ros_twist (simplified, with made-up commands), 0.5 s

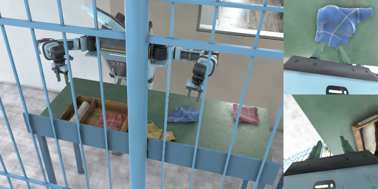R 454 -301 140, 1 1 -100, 25 97 1, 58. L 367 522 102, 0 -9 -100, 0 -100 9, 45. Base. Camera 1873 616 1170, -79 -22 -58, -27 96 0

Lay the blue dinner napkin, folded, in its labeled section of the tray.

right_twist: {linear: {x: 0.000, y: 0.000, z: 0.000}, angular: {x: 0.00, y: 0.00, z: 0.00}}
right_gripper: {position: 0.058}
left_twist: {linear: {x: -0.055, y: -0.074, z: -0.016}, angular: {x: 0.18, y: 0.01, z: -0.01}}
left_gripper: {position: 0.045}
cmd_vel: {linear: {x: 0.000, y: 0.000}, angular: {z: 0.000}}
